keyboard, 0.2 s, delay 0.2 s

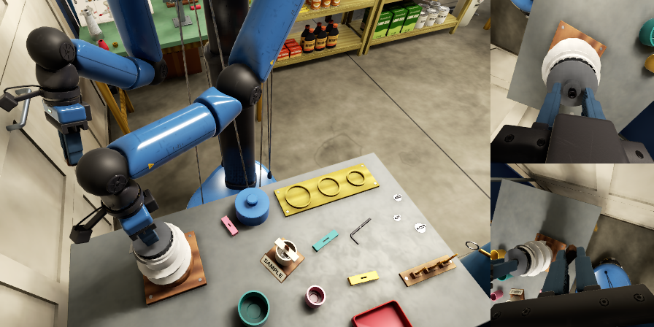R -398 486 401, -13 90 -41, -74 19 64, 15. L -232 580 260, 0 100 0, 57 0 -82, 34. Base. Camera 1620, -3 80 60, 100 3 0

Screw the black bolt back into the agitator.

R> x6 L> x34
